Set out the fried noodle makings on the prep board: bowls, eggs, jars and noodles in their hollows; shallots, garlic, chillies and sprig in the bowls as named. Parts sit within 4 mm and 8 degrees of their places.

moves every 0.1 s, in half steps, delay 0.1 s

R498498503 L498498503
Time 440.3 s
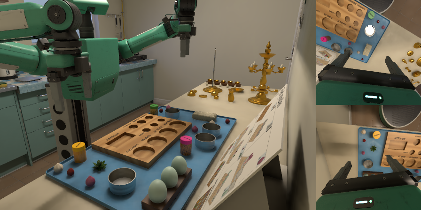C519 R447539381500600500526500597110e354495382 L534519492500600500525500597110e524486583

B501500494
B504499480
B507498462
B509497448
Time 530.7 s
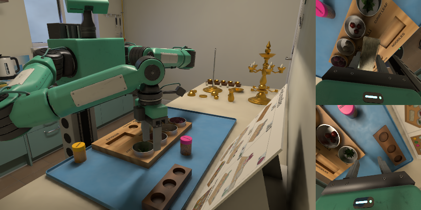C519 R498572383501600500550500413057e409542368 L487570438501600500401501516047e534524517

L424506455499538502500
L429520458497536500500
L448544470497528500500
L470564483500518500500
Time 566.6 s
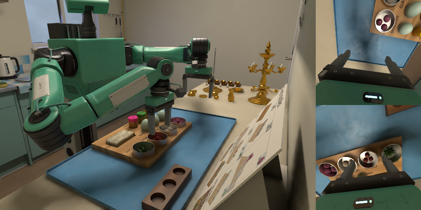C519 R504574417500600500441500419094e428554377 L547563477500600499413500550110e551525569

R458450428
R454476420
R454492417
R453498419
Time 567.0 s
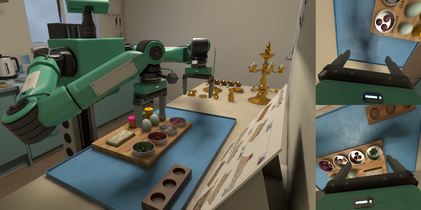C519 R496562402500600500441500419110e418547372 L547563477500600499413500550110e551525570

R456498421498500499500
R460498429
R465500443
R479498465
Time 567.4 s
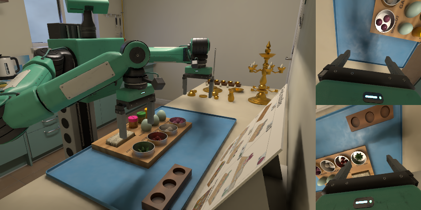C519 R487562385500600500441500419110e403545368 L547563477500600499413500550110e551525570

R489498485
hold
R499496502
hold
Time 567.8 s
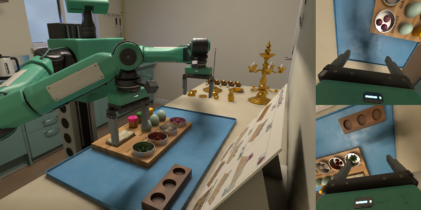C519 R484563380500600500441500419110e399544367 L547563477500600499413500550110e551525569

hold
hold
hold
hold
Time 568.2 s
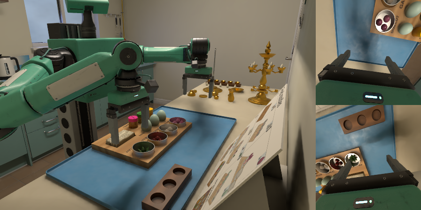C519 R484562379500600500441500419110e399544367 L547563477500600499413500550110e551525569

hold
hold
hold
hold
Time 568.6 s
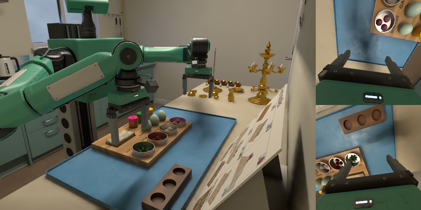C519 R484562379500600500441500419110e399544367 L547563477500600499413500550110e551525569

done
